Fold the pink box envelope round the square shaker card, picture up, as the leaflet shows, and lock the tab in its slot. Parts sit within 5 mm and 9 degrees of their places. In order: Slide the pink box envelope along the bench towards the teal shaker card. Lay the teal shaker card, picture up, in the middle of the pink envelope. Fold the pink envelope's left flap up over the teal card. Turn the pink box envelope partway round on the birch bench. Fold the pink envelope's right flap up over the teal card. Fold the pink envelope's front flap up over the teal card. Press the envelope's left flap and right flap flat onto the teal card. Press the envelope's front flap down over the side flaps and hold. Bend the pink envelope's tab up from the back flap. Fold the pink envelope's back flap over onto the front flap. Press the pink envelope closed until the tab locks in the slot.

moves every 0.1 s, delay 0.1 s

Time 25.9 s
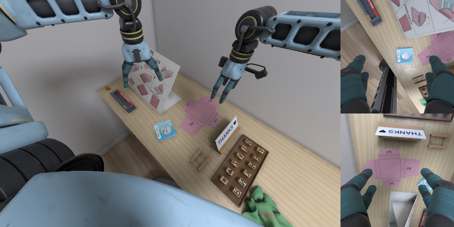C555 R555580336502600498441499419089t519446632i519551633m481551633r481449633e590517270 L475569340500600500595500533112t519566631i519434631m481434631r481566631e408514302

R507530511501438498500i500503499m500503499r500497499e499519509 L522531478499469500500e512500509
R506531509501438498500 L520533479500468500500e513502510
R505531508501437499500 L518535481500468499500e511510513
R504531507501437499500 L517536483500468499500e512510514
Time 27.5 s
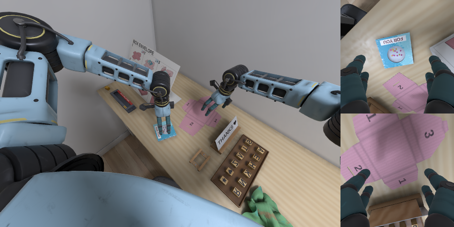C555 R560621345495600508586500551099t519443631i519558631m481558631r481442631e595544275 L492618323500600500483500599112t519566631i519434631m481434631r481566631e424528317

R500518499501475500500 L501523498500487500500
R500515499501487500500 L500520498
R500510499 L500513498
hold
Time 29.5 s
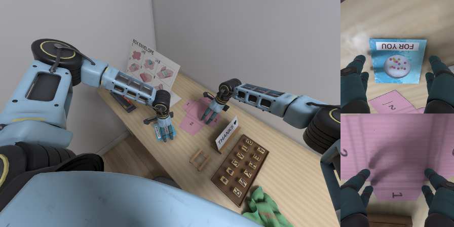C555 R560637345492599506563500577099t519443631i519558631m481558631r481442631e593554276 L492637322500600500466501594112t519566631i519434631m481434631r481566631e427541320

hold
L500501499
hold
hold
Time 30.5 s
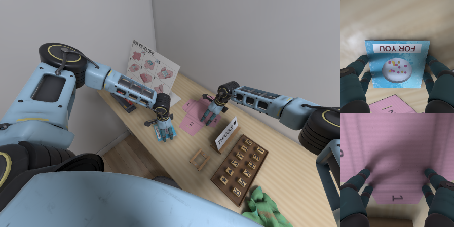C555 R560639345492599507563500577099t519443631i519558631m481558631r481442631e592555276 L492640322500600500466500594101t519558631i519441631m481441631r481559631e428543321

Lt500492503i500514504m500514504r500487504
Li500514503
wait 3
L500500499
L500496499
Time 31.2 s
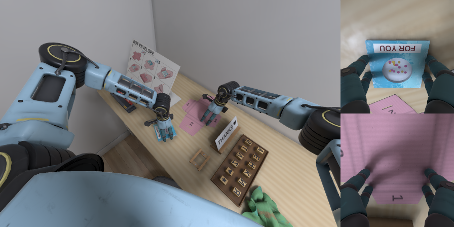C555 R560639345492599507563500577099t519443631i519558631m481558631r481442631e592555277 L492640322500600500466500594101t519558632i519442632m481442632r481559632e428543321

R499501498 L500490499
R495501495 L500482500
R491501490 L500476500
R485501486 L498479499
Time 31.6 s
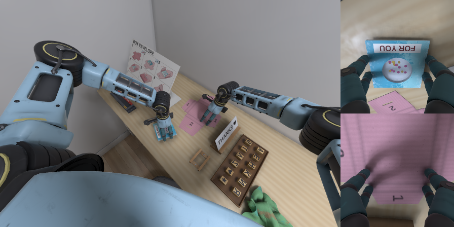C555 R559639345492599507563500578099t519443631i519558631m481559631r481443631e592555276 L492636322501600500466500594101t519558632i519442632m481442632r481558632e427542320

R481501482m500498501 L495484498500499500500
R477501480 L493490498500498500500
R474501478m500497501 L492493499
R472502476 L491496499500498501500
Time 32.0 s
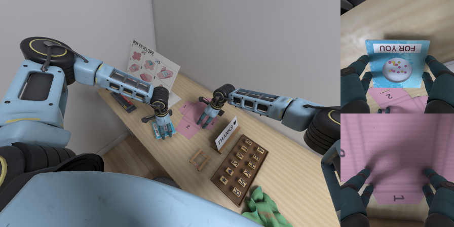C555 R553639340492599507563500577099t519443631i519558631m481559631r481443631e593554276 L491631322501600500465500593101t519558632i519442632m481442632r481558632e424539319

R470502474r500498500 L490497498
R469501472m500497501 L490497498500498500500
R467501471e493494505 L490497498500498500500
R466501471m500497501 L490498498e486507495
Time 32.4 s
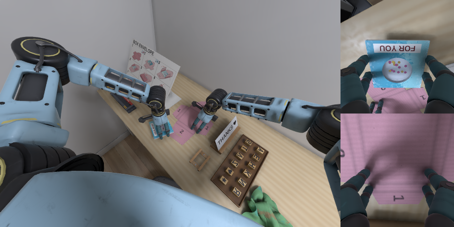C555 R543639331492599507563500577099t519443631i519558631m481558631r481442631e593552276 L487630322500600500463500593101t519558632i519442632m481442632r481558632e421538318

R466502471m500497500 L490498499500498500500
R466502471 L489499499
R466502470 L490498499500498500500
R467501470 L490498498
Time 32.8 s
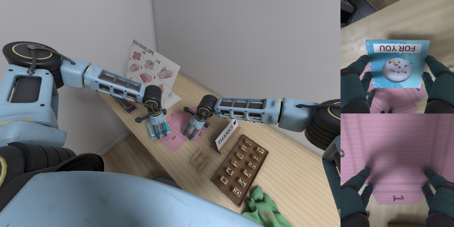C555 R531639322492599507563500577099t519443631i519558631m481558631r481442631e591550278 L484629322501600500461500592101t519558632i519442632m481442632r481558632e416540316

R469501471 L490498498500498500500
R470501473m500497501 L490499498
R472502475 L489499498500498501500
R474502477 L490499498
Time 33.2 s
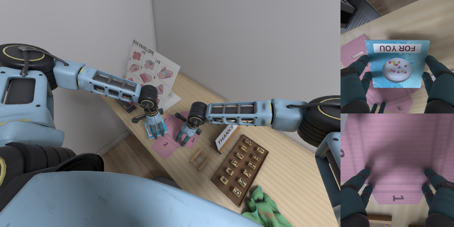C555 R521639314492599507563500577099t519443631i519558631m481558631r481442631e587549280 L480629321501600500459501591101t519558632i519442632m481442632r481558632e412540314

R477502479 L490499498500498500500e490505494
R480501482 L491499498500498500500e487508493
R483501484 L491499498e488509493
R489497489r500501500 L492499499501498500500
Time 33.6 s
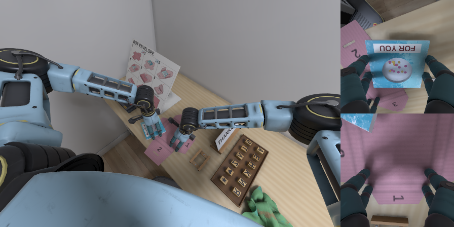C555 R513639308492599507563500578099t519443631i519558631m481558631r481442631e583550281 L477629321500600500457501590101t519558632i519442632m481442632r481558632e409542312

R495493493 L493500499
R499488496 L495499499500498500500
R501486501500501500500m500501500 L496499499
R507488515500501498500 L497499498500498500500
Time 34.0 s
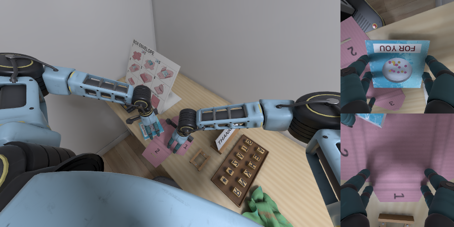C555 R512637305492599507563500577099t519443631i519558631m481556632r481442631e582549282 L475629321501600500455500589101t519558632i519442632m481442632r481558632e406543310

R513493531499500497500 L499500498500498500500
R516496546499500495500 L505500497500494500500
R517498553500500495500m500501500 L513499495500491500500
R516500556500500495500 L523499493500488500500
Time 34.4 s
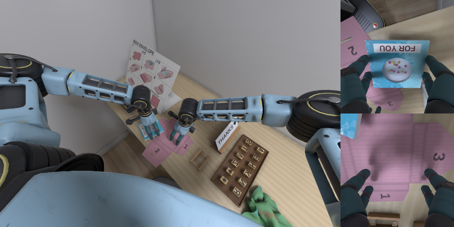C555 R515635317496600505564498577099t519443631i519558631m481557631r481443631e581548282 L475629321501600500451500587101t519558632i519442632m481442632r481558632e405543309

R516501555500500495500 L531499490500487500500
R514504548500500495500 L536500488500487500500
R511505539501500495500 L539500487500487500500
R507504524 L539500487500487500500e538502517
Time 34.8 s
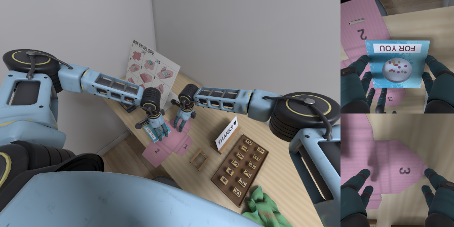C555 R520635334502600504563496577099t519443631i519558631m481558631r481443631e574551284 L485629318500600500439500579101t519558632i519442632m481442632r481558632e413544314

R503502512e488502502 L537501488500486500500e538502515
L532503489500486500500e533504512
L526504491500487499500e526504507
L516504494500491499500
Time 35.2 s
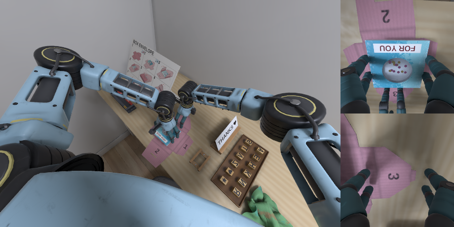C555 R521637339504600505563494577099t519443631i519558631m481558631r481443631e568554285 L497630314499600500427500568101t519558632i519442632m481442632r481558632e426545320

L508502497
hold
hold
hold
R502502499 L503508502
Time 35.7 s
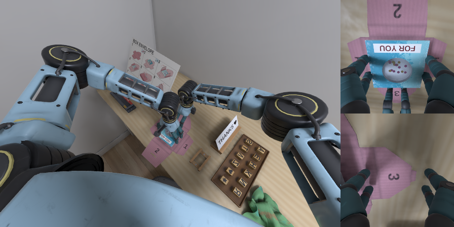C555 R521635339504600505563493577099t519443631i519558631m481558631r481443631e569552285 L500629313500600500423500563101t519558632i519442632m481442632r481558632e430544321

R503506500 L506516505500501500500
R502510500 L506520505
R501512500 L504520502
R500512499 L502516500
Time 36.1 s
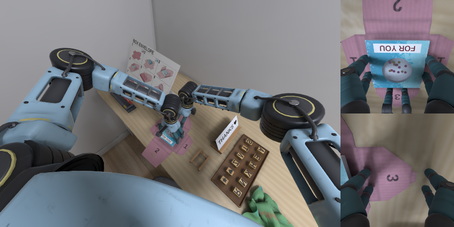C555 R522638340504600505563493577099t519442631i519558631m481558631r481442631e568553285 L501634315500600499423500564101t519558632i519442632m481442632r481558632e432546321

R500514498 L501512499
R500514498
hold
Rr500500501
